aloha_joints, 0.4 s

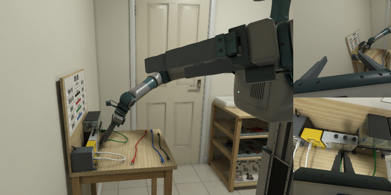R joints 68 53 -91 96 -133 53 58, 714 -361 906, 51 -1 -86, 0 -100 0, 11. L joints 28 43 26 136 -90 84 -7, 512 299 1349, 69 -68 -23, -72 -68 -16, 128. Torso joints 831. Base. Camera 613 656 1380, -13 -96 -23, -99 13 0
[0.488, 0.754, 0.457, 2.379, -1.569, 1.461, -0.116, 1.00, 1.181, 0.929, -1.590, 1.672, -2.323, 0.929, 1.014, 0.08, 0.831, 0.000, 0.000, 0.000]

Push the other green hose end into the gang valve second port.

[0.488, 0.753, 0.455, 2.377, -1.570, 1.461, -0.117, 1.00, 1.185, 0.895, -1.581, 1.602, -2.306, 0.906, 0.979, 0.00, 0.831, 0.000, 0.000, 0.000]
